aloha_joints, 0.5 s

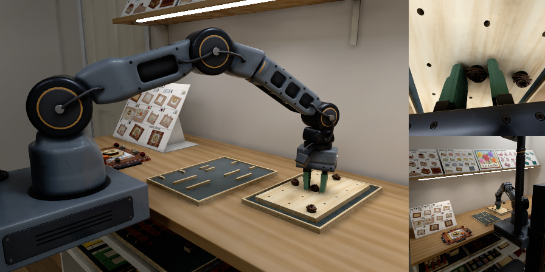R joints 24 65 58 0 57 -44, 605 -247 836, 0 0 -100, -33 94 0, 30. Torso joints 518. Base. Camera -180 -663 1165, 66 71 -22, 73 -68 -1
[0.426, 1.140, 1.017, 0.000, 0.987, -0.767, 0.32, 0.518, 0.000, 0.000, 0.000]

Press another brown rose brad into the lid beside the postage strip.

[0.427, 1.141, 1.017, 0.000, 0.985, -0.768, 0.15, 0.518, 0.000, 0.000, 0.000]
